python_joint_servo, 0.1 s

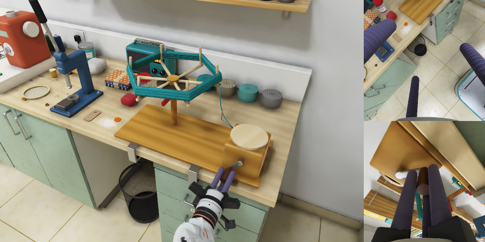R joints 89 58 45 92 -67 65 44, 770 -421 824, 100 0 0, 0 0 -100, 24. L joints 98 87 110 141 75 69 2, 502 198 1124, 62 -47 -63, -62 -79 -2, 116. Torso joints 680. Camera 227 -542 1452, 70 36 -61, 45 -89 0
right.servo_j([1.551, 1.020, 0.781, 1.601, -1.162, 1.140, 0.763])
right.gripper.move(0.024)
left.servo_j([1.707, 1.514, 1.914, 2.455, 1.303, 1.203, 0.039])
left.gripper.move(0.116)
torso.move(0.680)

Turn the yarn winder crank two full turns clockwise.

right.servo_j([1.612, 1.043, 0.783, 1.678, -1.102, 1.117, 0.686])
right.gripper.move(0.020)
left.servo_j([1.709, 1.514, 1.915, 2.458, 1.303, 1.204, 0.041])
